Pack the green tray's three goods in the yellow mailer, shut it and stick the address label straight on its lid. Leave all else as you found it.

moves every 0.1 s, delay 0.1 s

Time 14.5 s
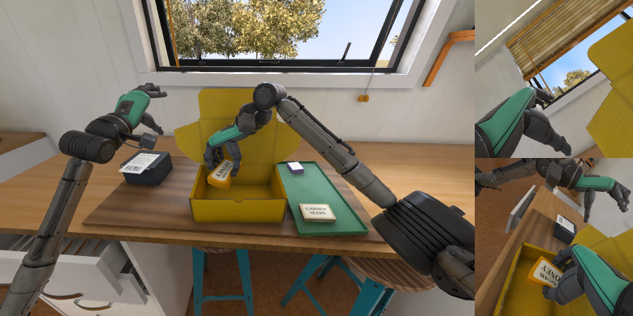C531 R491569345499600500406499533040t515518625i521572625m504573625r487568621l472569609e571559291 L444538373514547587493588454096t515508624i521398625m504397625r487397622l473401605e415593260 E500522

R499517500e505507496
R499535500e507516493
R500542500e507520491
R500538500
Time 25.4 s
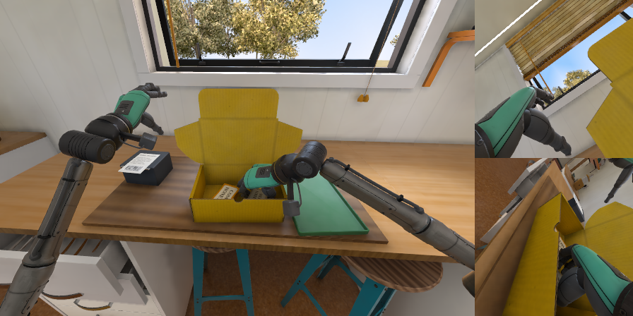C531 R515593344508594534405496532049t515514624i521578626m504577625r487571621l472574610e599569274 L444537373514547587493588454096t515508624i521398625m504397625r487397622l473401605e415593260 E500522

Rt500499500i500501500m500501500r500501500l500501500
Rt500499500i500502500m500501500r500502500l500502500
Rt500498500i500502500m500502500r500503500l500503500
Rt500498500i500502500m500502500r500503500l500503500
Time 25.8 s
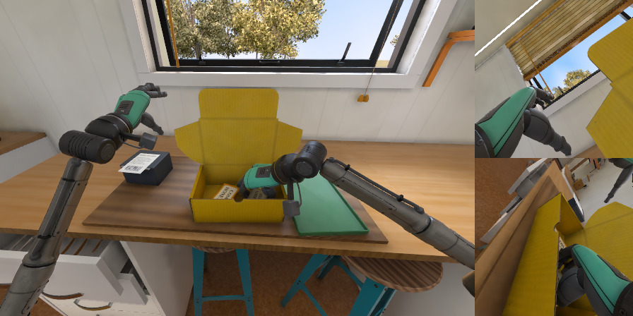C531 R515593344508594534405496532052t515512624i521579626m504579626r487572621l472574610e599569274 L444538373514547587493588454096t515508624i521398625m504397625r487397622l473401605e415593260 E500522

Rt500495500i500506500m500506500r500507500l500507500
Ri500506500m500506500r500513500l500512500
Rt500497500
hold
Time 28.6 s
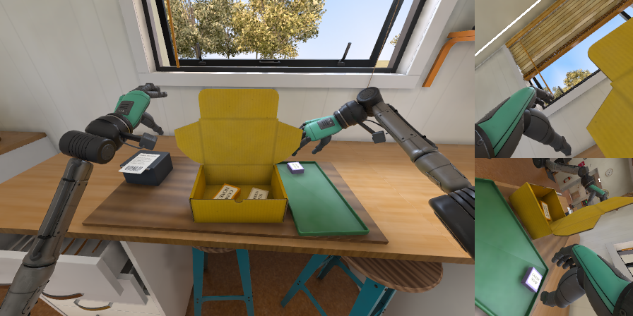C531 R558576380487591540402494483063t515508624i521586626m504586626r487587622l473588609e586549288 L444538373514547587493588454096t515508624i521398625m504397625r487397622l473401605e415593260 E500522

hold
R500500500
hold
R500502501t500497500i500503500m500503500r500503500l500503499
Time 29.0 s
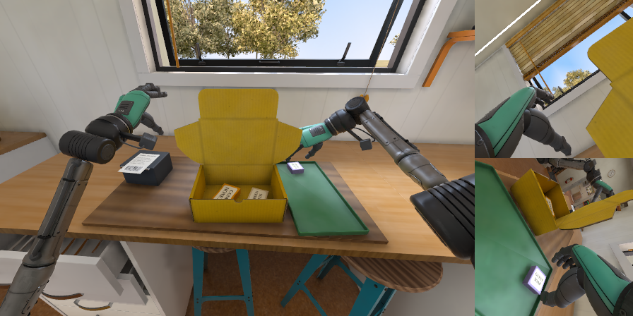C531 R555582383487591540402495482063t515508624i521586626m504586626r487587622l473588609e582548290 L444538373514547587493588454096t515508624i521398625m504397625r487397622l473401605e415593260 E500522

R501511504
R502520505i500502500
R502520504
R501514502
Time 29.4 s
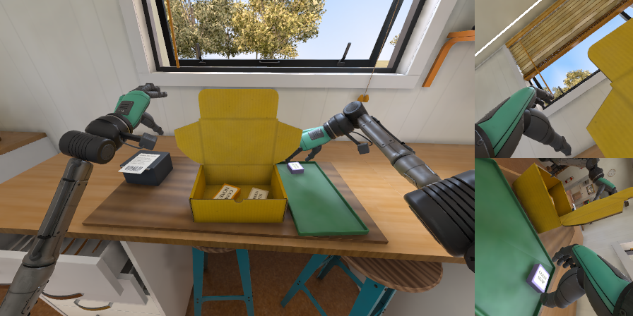C531 R556586384488591540402495482068t515506624i521589626m504588626r487589622l473591609e579548291 L444538373514547587493588454096t515508624i521398625m504397625r487397622l473401605e415593260 E500522

R500510500
R500509499501500500500
R500508500
R500505500
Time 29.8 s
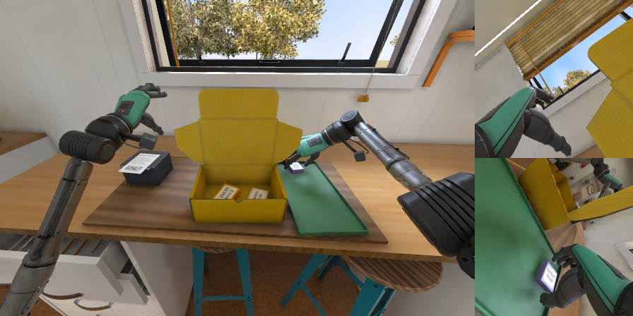C531 R556592384488591541402495482068t515505624i521589626m504589626r487589622l473591608e578550291 L444538373514547587493588454096t515508624i521398625m504397625r487397622l473401605e415593260 E500522

R500502500
hold
hold
hold
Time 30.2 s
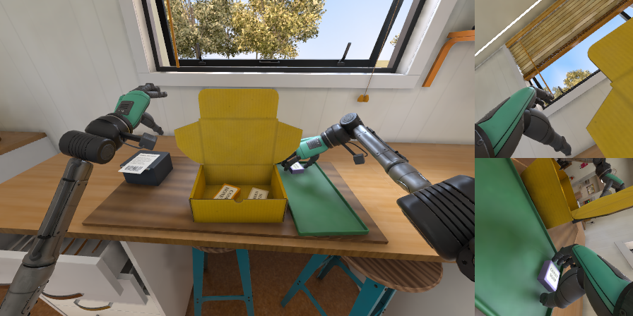C531 R556593384488590541402495482068t515505624i521589626m504589626r487589622l473591608e578550291 L444538373514547587493588454096t515508624i521398625m504397625r487397622l473401605e415593260 E500522

hold
Rt500506500i500496500m500494500r500494500l500495501
Rt500511500i500490500m500489500r500489500l500489501
Rt500512500i500489500m500488500r500488500l500488500
Rt500511500i500489500m500489500r500488500l500490499
Rt500504500i500495500m500494500r500495500l500497500
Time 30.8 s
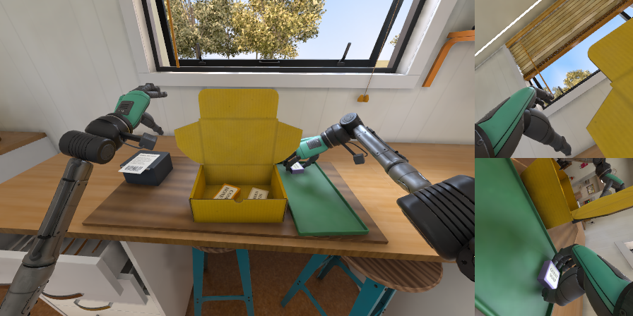C531 R556593384488590541402495482047t515516624i521579626m504577626r487578622l473579609e578550291 L444538373514547587493588454096t515508624i521398625m504397625r487397622l473401605e415593260 E500522

Rt500497500i500494500m500499500r500496500l499497500
Rt500503499i500498499m500499499r500496500l500496500
Rt501509499i500497499m500498499
Rt501512498m500497499
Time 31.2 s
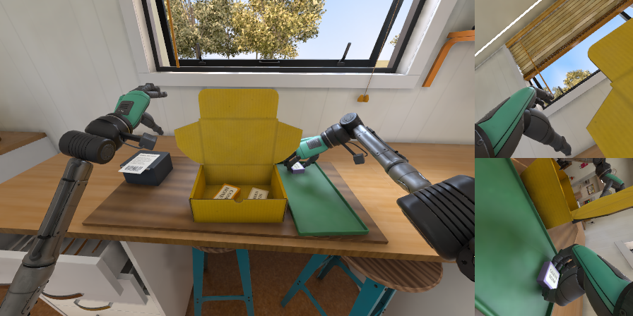C531 R556593384488590541402495482044t515516624i521575625m504575625r487571622l473574609e578550291 L444538373514547587493588454096t515508624i521398625m504397625r487397622l473401605e415593260 E500522

Ri500495499m500496499l500499500
R500497500m500495499r500498500l500498500
R500491499t500509499
R500480497
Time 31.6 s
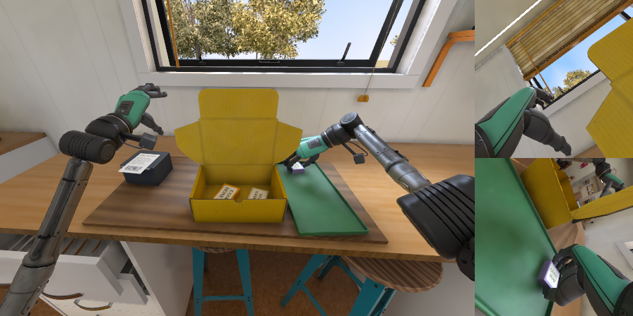C531 R556593384488590541402495482042t515518624i521575625m504575625r487569622l473572609e578550291 L444538373514547587493588454096t515508624i521398625m504397625r487397622l473401605e415593260 E500522

R502468495e513492496
R506468488500502500500
R511481478500504500500
R515493470499505500500
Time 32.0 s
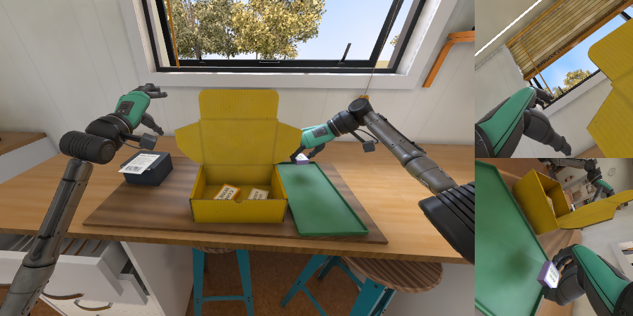C531 R558581381489590541401495484042t515518624i521575625m504575625r487568622l473571609e585549289 L444538373514547587493588454096t515508624i521398625m504397625r487397622l473401605e415593260 E500522

R517495466499506500500
R518495458500507500500
R516494451500508500500
R507490448499509501500
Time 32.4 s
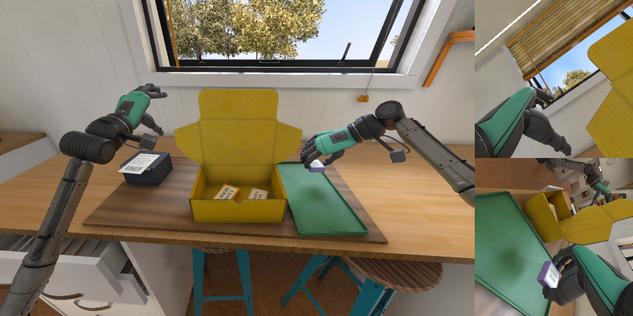C531 R565579365493590543400496494042t515518624i521575625m504575625r487568622l473571609e604559275 L444538373514547587493588454096t515508624i521398625m504397625r487397622l473401605e415593260 E500522

R492487452499509501500
R473486461499509500500e520493474
R459487473499509500500
R451489486499509500500
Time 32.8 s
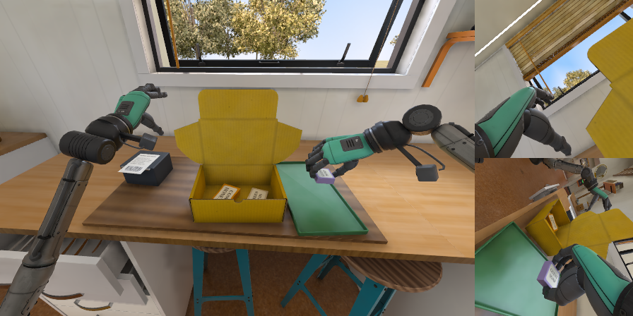C531 R559573346499590543400495507042t515518624i521575625m504575625r487568622l473571609e617559258 L444538373514547587493588454096t515508624i521398625m504397625r487397622l473401605e415593260 E500522

R447490496500509500500
R446491500500509500500
R446491500500509500500
R446491499500508500500
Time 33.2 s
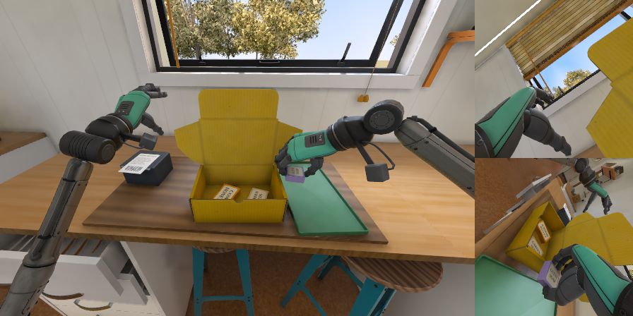C531 R536569344505591542402495520042t515518624i521575625m504575625r487568622l473571609e612560265 L444538373514547587493588454096t515508624i521398625m504397625r487397622l473401605e415593260 E500522

R449494499501508501500
R459503500501507501500
R473509500500504500500
R488506500500502500500
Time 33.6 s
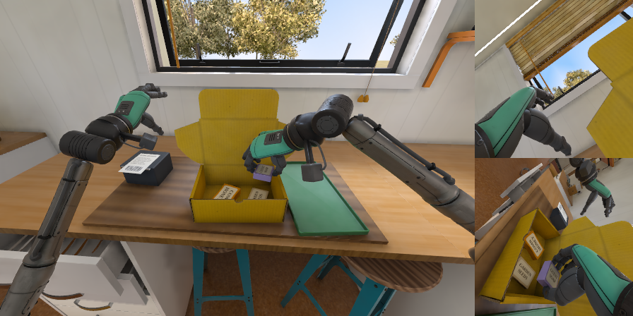C531 R517568344509591542405495531042t515518624i521575625m504575625r487568622l473571609e600561277 L444538373514547587493588454096t515508624i521398625m504397625r487397622l473401605e415593260 E500522

hold
hold
hold
hold
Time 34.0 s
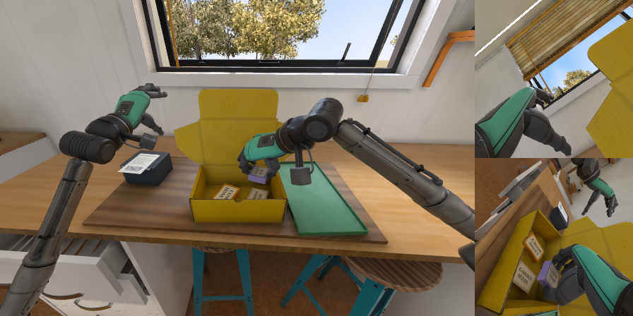C531 R515569344509591542405495532042t515518624i521575625m504575625r487568622l473571609e598561278 L444538373514547587493588454096t515508624i521398625m504397625r487397622l473401605e415593260 E500522

R498516500
R496532500
R497536500
R499531500
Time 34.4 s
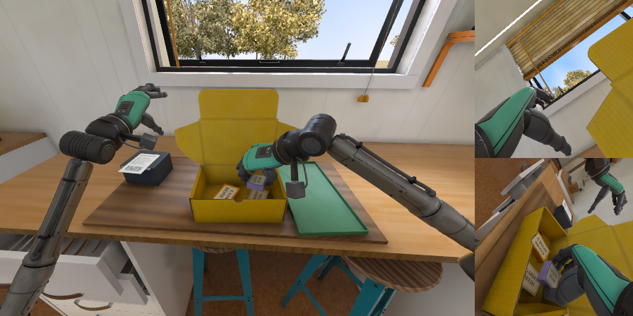C531 R514578344509591541405495532042t515518624i521575625m504575625r487568622l473571609e598564277 L444538373514547587493588454096t515508624i521398625m504397625r487397622l473401605e415593260 E500522

R500524500
R500517500
R500511500
R500506499
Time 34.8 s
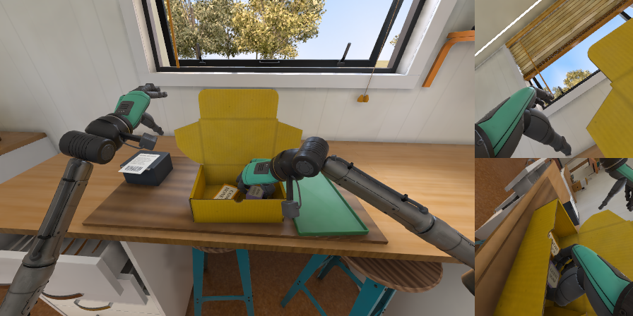C531 R514588344509590542405495532042t515518624i521575625m504575625r487568622l473571609e599569274 L444538373514547587493588454096t515508624i521398625m504397625r487397622l473401605e415593260 E500522

R500503499t499510499
hold
hold
hold
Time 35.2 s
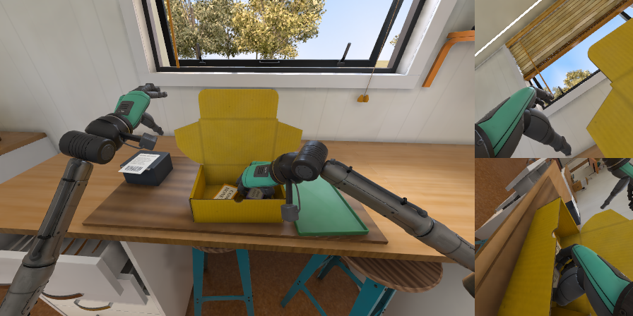C531 R514589344509590542405495531042t515518624i521575625m504575625r487568622l473571609e599570273 L444538373514547587493588454096t515508624i521398625m504397625r487397622l473401605e415593260 E500522

Rt500505499i500498500m500498499
Rt501500500i500500501m500499500
Rt500499500i500501500m500501500r500501500l500501500
Rt500498500i500502500m500502500r500502500l500502500
Rt500498500i500502499m500503500r500503500l500503500
Rt500497500i500503500m500503500r500504500l500504500
Rt500495500i500505500m500505500r500510500l500508500
Rt500496500r500512500l500511500
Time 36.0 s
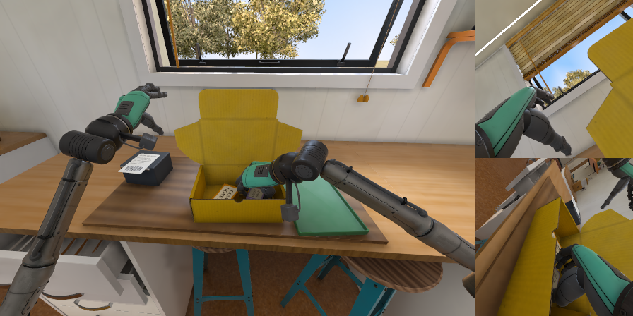C531 R514589344509590542405495532049t515514624i521578625m504578625r487571622l473574609e599569273 L444538373514547587493588454096t515508624i521398625m504397625r487397622l473401605e415593260 E500522

Rt500498500r500509500
hold
R500493500
R500483500
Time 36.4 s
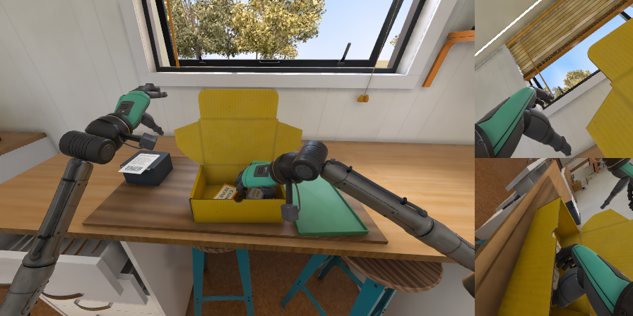C531 R514589344509590542405495532056t515511624i521582625m504582625r487583622l473584609e599569273 L444538373514547587493588454096t515508624i521398625m504397625r487397622l473401605e415593260 E500522

R500470499e500486507
R500459499
R499453500501503502500
R496456501504507506500
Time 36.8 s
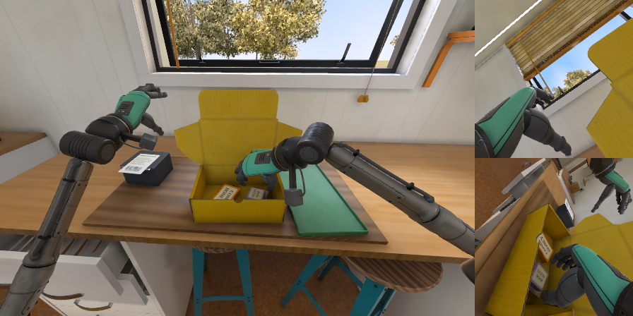C531 R514577344509590542405495532056t515511624i521582625m504582625r487583622l473585609e599564277 L444538373514547587493588454096t515508624i521398625m504397625r487397622l473401605e415593260 E500522

R495462501506511509500
R495470502506513510500
R494475502506513511500
R494477502507513511500
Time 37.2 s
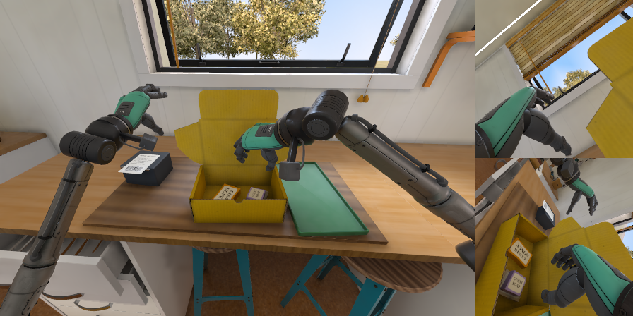C531 R512561345505588547412482544056t515511624i521582625m504582625r487583622l473585609e597561279 L444538373514547587493588454096t515508624i521398625m504397625r487397622l473401605e415593260 E500522

R494478502507513510500
R494478502506513510500
R493477503506514511500
R493477502507514511500
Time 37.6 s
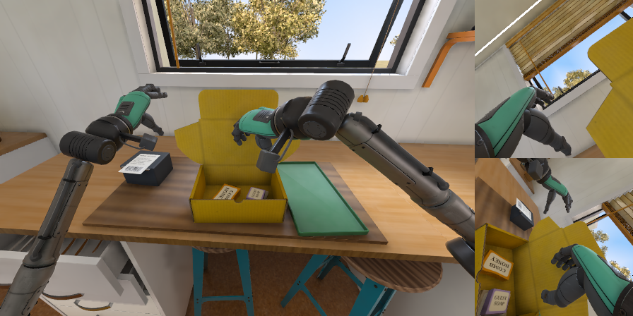C531 R509551346501584554427464557056t515511624i521582625m504582625r487583622l473585609e595561281 L444538373514547587493588454096t515508624i521398625m504397625r487397622l473401605e415593260 E500522

R494477502507513510500
R494477502506513510500
R493477502506513510500
R493478502507513510500
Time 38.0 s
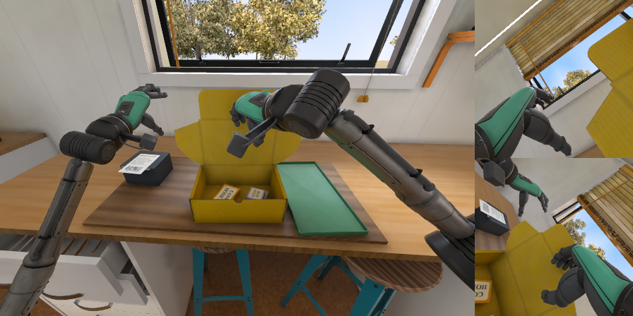C531 R506540347499579562447448566056t515511624i521582625m504582625r487583622l473585609e589561284 L444538373514547587493588454096t515508624i521398625m504397625r487397622l473401605e415593260 E500522

R493478502507514510500
R493477502506514510500
R493477503506513510500
R493478503507513510500e480490509
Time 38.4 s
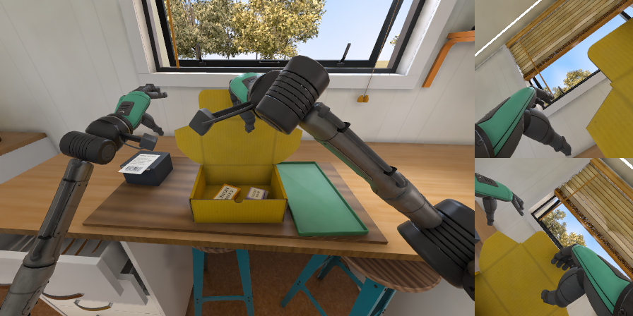C531 R503530349501573569470435569056t515511624i521582625m504582625r487583622l473585609e580559288 L444538373514547587493588454096t515508624i521398625m504397625r487397622l473401605e415593260 E500522

R494480508506512509500
R495485518505510508500
R497493528503506505500
R499500535502503502500
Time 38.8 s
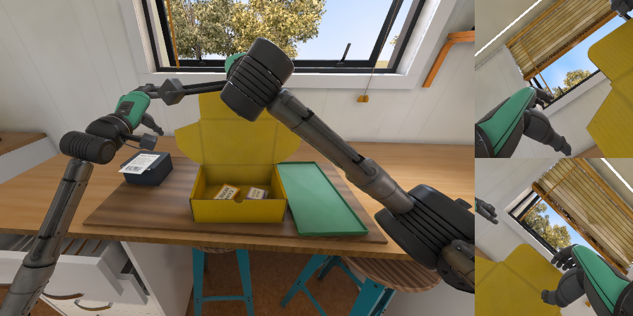C531 R501522353504567574492426567056t515511624i521582625m504582625r487583622l473585609e571556292 L444538373514547587493588454096t515508624i521398625m504397625r487397622l473401605e415593260 E500522

R500502529
R500502514
R500500502500499500500
hold
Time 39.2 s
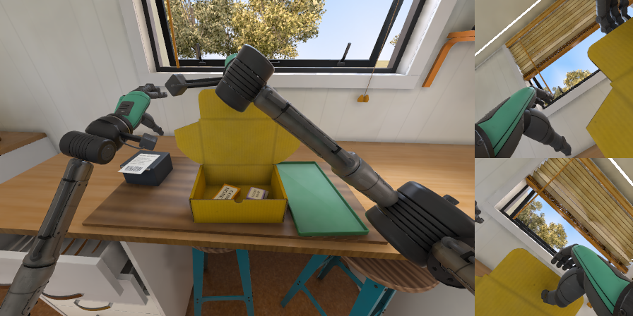C531 R500522364505566575495425566056t515511624i521582625m504582625r487583622l473585609e568555292 L444538373514547587493588454096t515508624i521398625m504397625r487397622l473401605e415593260 E500522

hold
R501509501501500500500
R501518503502500500500e508510496
R501522503503500500500e510512495
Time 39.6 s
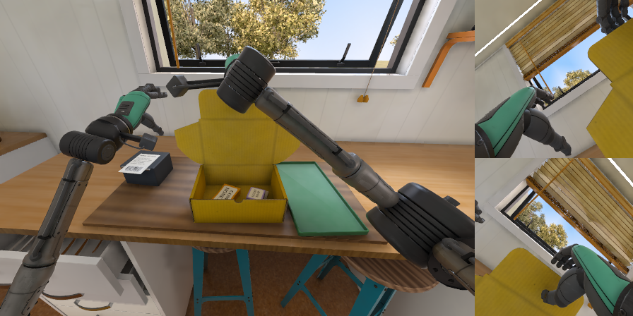C531 R500524364504566575494425566056t515511624i521582625m504582625r487583622l473585609e569556292 L444538373514547587493588454096t515508624i521398625m504397625r487397622l473401605e415593260 E500522

R501521503504500500500e509513495
R500515500510499500500e511515493
R501509498516499500500e513516491
R501505495518499500500e513515491
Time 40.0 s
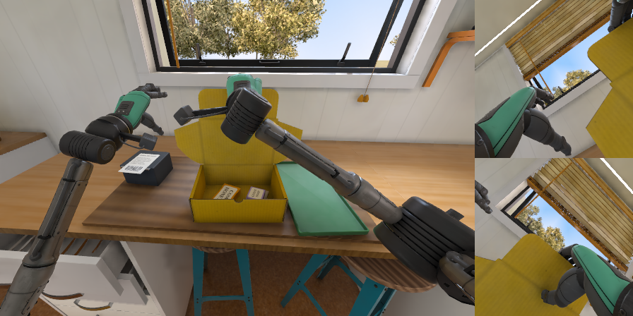C531 R501532365504559581494420559056t515511624i521582625m504582625r487583622l473585609e573562289 L444538373514547587493588454096t515508624i521398625m504397625r487397622l473401605e415593260 E500522

R501505494519499500500e512514491
R500505495519499501500t500501500e511514491
R501506495519499501500l500498501e509513491
R501507494519499501500t501501500l500497501
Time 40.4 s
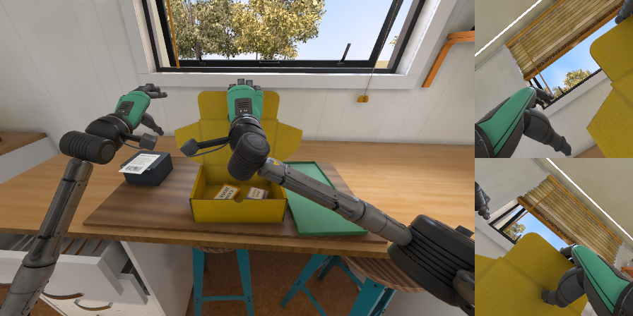C531 R500532363502535594493407535056t514511624i521582625m504582625r487583622l473587609e579568286 L444538373514547587493588454096t515508624i521398625m504397625r487397622l473401605e415593260 E500522

R501509493519499500500i499500500l500496501
R501514490516499500500l499495501
R501518487512500501500l499494501
R501522486507500501500i500498501l499492502
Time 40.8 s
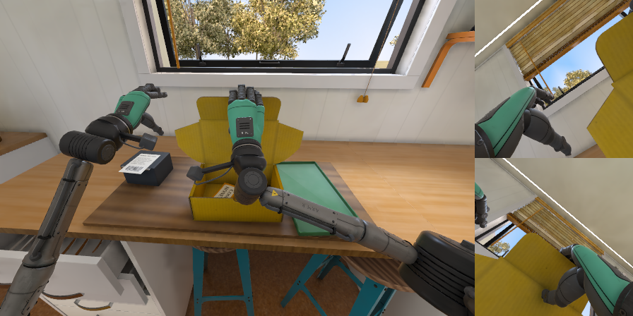C531 R500534359500509600492401509056t515512624i521584625m504582625r487583622l473589608e582573282 L444538373514547587493588454096t515508624i521398625m504397625r487397622l473401605e415593260 E500522

R501525488
R501524489498500501500i500498500l500493501e504508493
R501521490495501502500i500498500e503506494
R502516491490501501500i500499500
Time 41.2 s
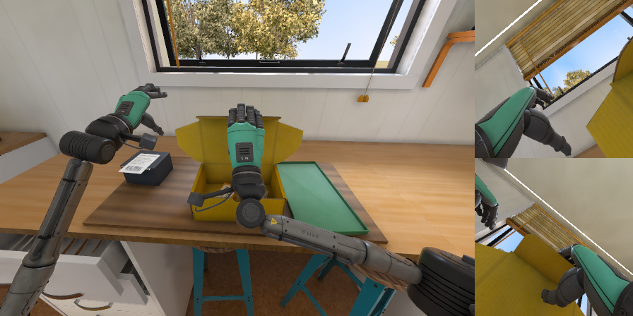C531 R500542352500505600492400505055t515512624i521582626m504582625r487583622l473584609e584577278 L444538373514547587493588454096t515508624i521398625m504397625r487397622l473401605e415593260 E500522

R501512492485501501500i501500500
R500511494481501500500i500498500
R500511496480501500500l499501500
R500511499480502500500i500495500l500504500e493500504
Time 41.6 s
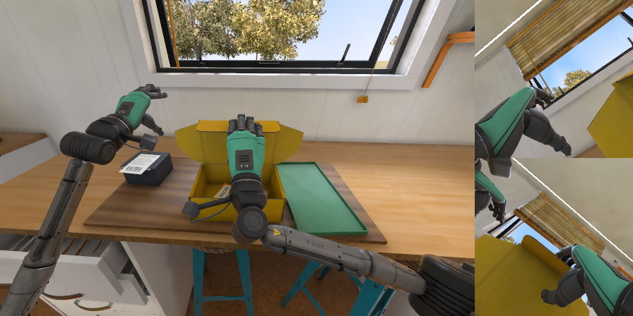C531 R500548348501523597493403523059t515512624i521586626m504585626r487584622l473580610e584580277 L444538373514547587493588454096t515508624i521398625m504397625r487397622l473401605e415593260 E500522

R499510500481502500500i500494499m500496499e491498506
R499507501487501500500i500493499m501495499
Rm501493499l500501500
Ri500494500m501493500
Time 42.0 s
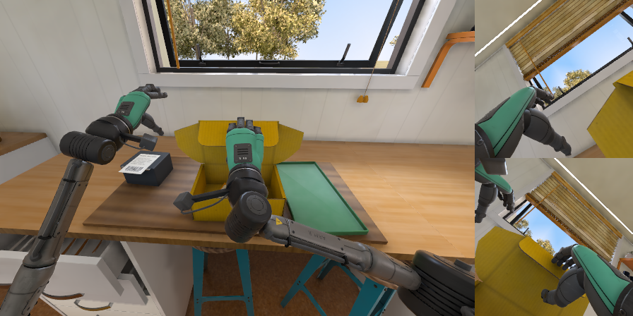C531 R500551347502545589494411545058t515512624i521584625m504586625r487583622l473584610e581579279 L444538373514547587493588454096t515508624i521398625m504397625r487397622l473401605e415593260 E500522

Rm500493500
hold
hold
R501491496493501501500t500496500i500502500m500499500r500503500l500503500 L501501500
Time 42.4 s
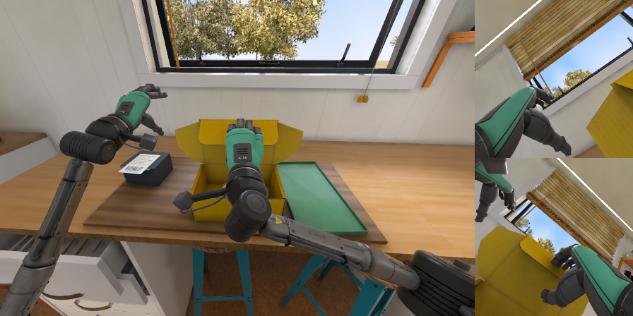C531 R500552347502545589494411545055t515512624i521580625m504582625r487583622l472585610e581579279 L444538373514547587493588454096t515508624i521398625m504397625r487397622l473401605e415593260 E500522

R500480491488500502500t500490500i500509501m500506500r500509500l500508499 L502502500
R501472490487499503500t500486500i500517500m500514500r500514500l500511497 L503502500
R504469491488498503500t500484500i500520500m500518500r500516500l500511495e490485513 L503502500
R512470495490496502500i500512499m500517499 L503503500
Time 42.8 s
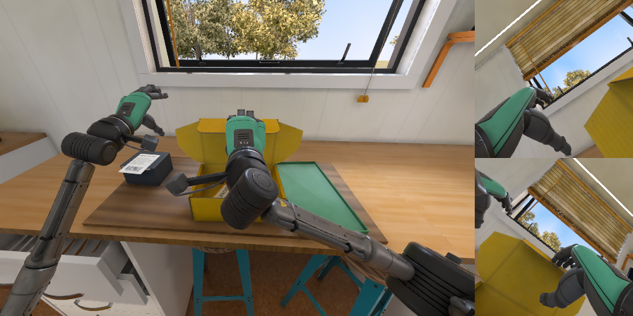C531 R500545344501557582496418557071t515503625i521590626m504589626r487592622l472592608e577577282 L445538373514547587493588454096t515508624i521398625m504397625r487397622l473401605e416593260 E500522

R522474499493495502500i500506499m500508499l499507497 L503503499
R536487506499496502500i500501500m500502500 L504502499
R548500512504498501500 L504502499
R554506516506498501500i500499501e554506465 L504502500
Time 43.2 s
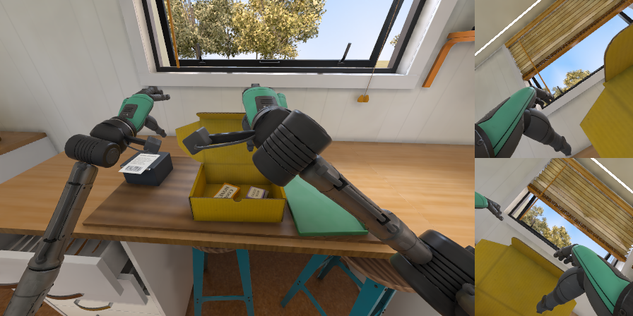C531 R510535343494565576495424564096t515492624i521603625m504603625r487602622l472600605e582573282 L446540373514547587493588454096t515508624i521398625m504397625r487397622l473401605e417594259 E500522

R554507518506498501500m500499500e553501460 L503502500
R552508519506498501500e547498459 L503502500
R550509522506498501500 L503502499
R547509527506497501500 L503503499
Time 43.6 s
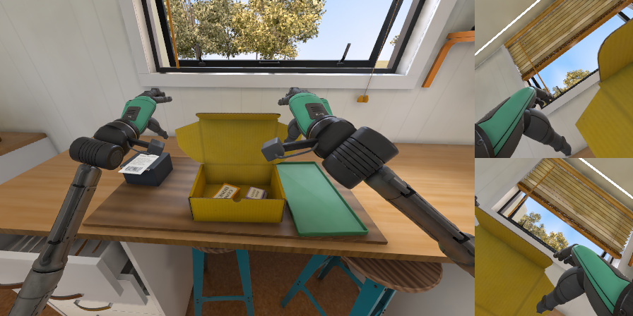C531 R532538351491558581494418557095t515492624i521601626m504602625r487603622l472601604e604574266 L447541373514547587493588454096t515508624i521398625m504397625r487397622l473401605e418595259 E500522

R542509534507497501500 L502502500
R532509542507498501500 L502503500
R520508545506498501500 L502503500
R509504530504499500500
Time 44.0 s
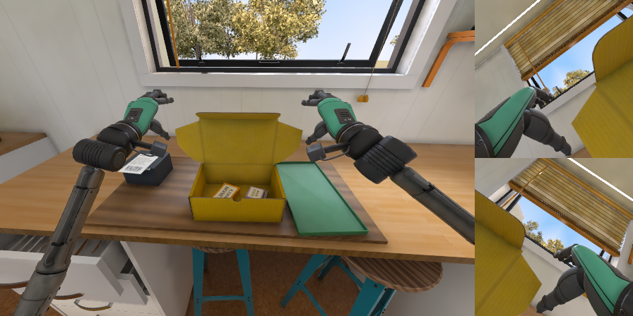C531 R550542366487550586493413549095t515492624i521601626m504602625r487603622l472601604e612574256 L449542373514547587493588454096t515508624i521398625m504397625r487397622l473401605e418596259 E500522

R502501511
R499499500501500500500
hold
hold
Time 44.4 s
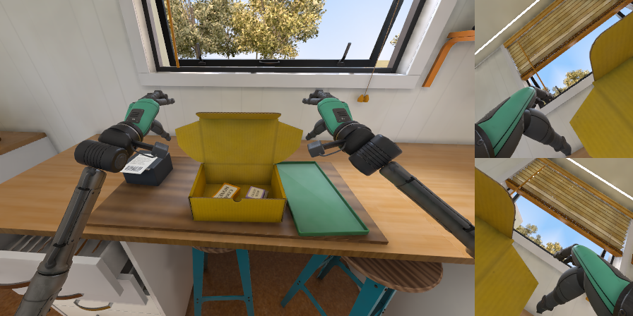C531 R553543374486547587492412546095t515492624i521601626m504602625r487603622l472601604e609575259 L449542372514547587493588454096t515508624i521398625m504397625r487397622l473401605e419596258 E500522

R495501501 L505501503
R491501501500501500500 L510501506500501500500
R489501501500502500500e493503506 L512500506500502500500
R489501500500502500500 L511499505
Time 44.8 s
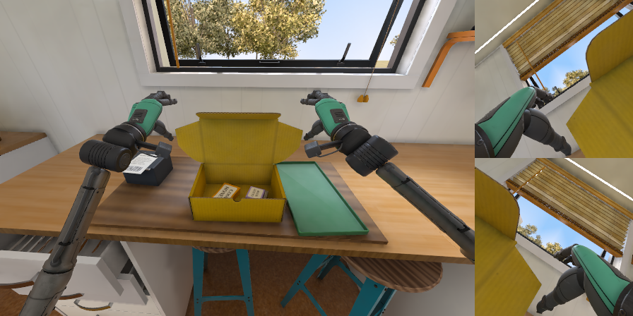C531 R551543374486547587492412546095t515492624i521601626m504602625r487603622l472601604e608576260 L451543374514547587492588454096t515508624i521398625m504397625r487397622l473401605e420596260 E500522

R489500498 L511500502
R489500497 L511500498
R492500494 L508499493
R493500491t504499500 L505499491
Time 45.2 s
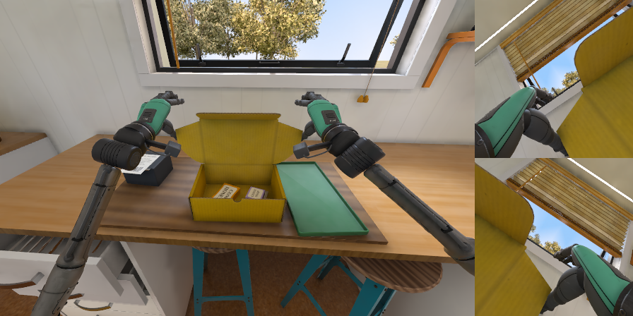C531 R547544374488547588493412546094t512492624i521601626m504602625r487603622l472601604e605578262 L456543375515547587492588454096t512509624i521398625m504397625r487397622l473401605e423596261 E500522

R494499489 L504500489t507500501
R495500489t509499501 L504499488t509499501
R495500488t511500501 L504499488t511499501
R494500488t512501501 L504500488t512499501
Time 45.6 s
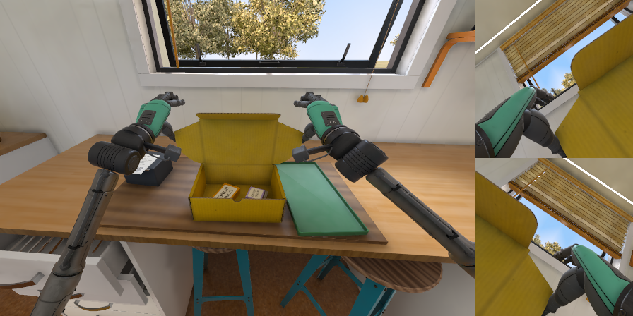C531 R545544370488547588492412546096t508490623i521601626m504602625r487603622l472601604e606578260 L457542371515547587491588454096t509509623i521398625m504397625r487397622l473401605e423598259 E500522

R493500487t513502501 L505500487t512499501
R492500487498501501500 L506500487498500499500t510500501
R490500490492501500500t509500501 L509500489492500501500
R487500493486500499500 L513500492486500502500
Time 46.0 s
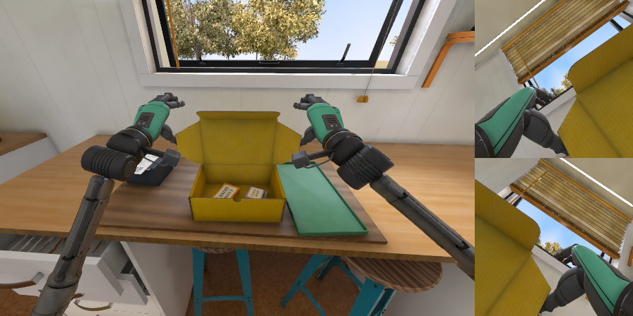C531 R543544364488548587493412547094t517492624i521601626m504602625r487603622l472601604e607579258 L458542366516548586491588453096t517509624i521398625m504397625r487397622l473401605e423599257 E500522

R484501494483496497500t504500500 L516500494484504503500
R482500495484491497500t502501500e502477516 L518500495484508504500t502499500
R481500497485490497500t500501500e500478516 L518500496485510504500t501499500
R481500498485490496500t499501500 L519500497485510504500t499499500
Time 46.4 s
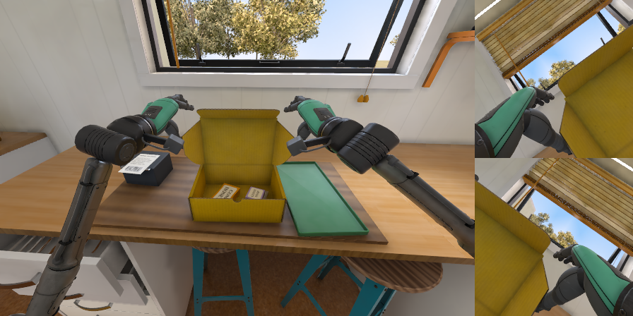C531 R537545361485566574486425565095t520491624i521601626m504602625r487603622l472601604e608571264 L465543362517566573484575436096t520509624i521398625m504397625r487397622l473400605e422593264 E500522

R480501499485489496500t498501500 L520500498486510505500
R480501500485489496500t498501500 L520500500486510505500t499500500
R478502501485490495500 L522502501486511506500t499500500
R477501502487490495500 L522502501487510506500
